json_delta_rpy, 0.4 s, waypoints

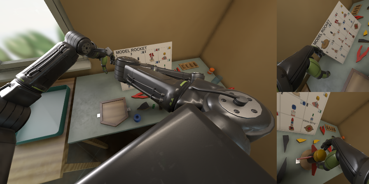R 250 -477 138, -1 0 -100, 58 -82 -1, 53, tips 15 13 124, 24 81 125, 6 81 126, -10 40 66, -22 39 59. L 536 -149 274, -1 0 -100, -62 78 0, 62, tips 15 -8 125, 24 -85 126, 7 -85 126, -10 -40 66, -22 -39 60. Base. Camera 83 -40 675, 46 -31 -83, -56 -83 0

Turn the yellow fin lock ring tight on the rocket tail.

{"right": {"position": {"x": 1.5, "y": -0.1, "z": -1.1}, "rotation": {"roll": 0.1, "pitch": -0.6, "yaw": 48.3}, "thumb": {"thumb_x": 0.0, "thumb_y": -0.1, "thumb_z": 0.0}, "index": {"index_x": 0.3, "index_y": 0.4, "index_z": -0.3}, "middle": {"middle_x": -0.1, "middle_y": 0.6, "middle_z": -0.1}, "ring": {"ring_x": -0.1, "ring_y": 0.1, "ring_z": -0.5}, "little": {"little_x": 0.2, "little_y": 0.0, "little_z": 0.0}}, "left": {"position": {"x": 0.1, "y": -0.8, "z": -0.5}, "thumb": {"thumb_x": 0.0, "thumb_y": -0.1, "thumb_z": 0.0}, "middle": {"middle_x": -0.1, "middle_y": -0.9, "middle_z": 0.0}, "ring": {"ring_x": 0.0, "ring_y": 0.0, "ring_z": -0.2}, "little": {"little_x": 0.6, "little_y": 0.0, "little_z": -0.5}}, "base": {"forward": 0.0, "left": 0.1, "turn_left": 0.0}}
